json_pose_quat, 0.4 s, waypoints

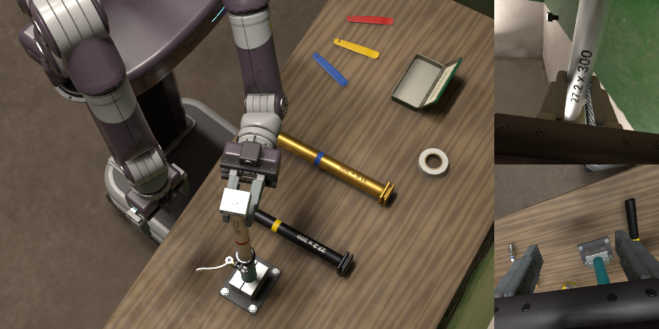R 307 -277 246, 0 0 -100, 0 100 0, 94. L 468 -235 404, 46 -87 14, 88 47 0, 27. Camera 820 -525 1629, -30 27 -91, 76 64 -6
{"right": {"position": [0.307, -0.277, 0.246], "rotation": [0.001, 0.000, -1.000, -0.001], "gripper": 0.094}, "left": {"position": [0.468, -0.235, 0.404], "rotation": [0.646, 0.338, 0.563, -0.389], "gripper": 0.027}}

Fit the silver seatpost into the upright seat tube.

{"right": {"position": [0.308, -0.277, 0.246]}, "left": {"position": [0.468, -0.235, 0.298], "rotation": [0.645, 0.338, 0.563, -0.390], "gripper": 0.000}}
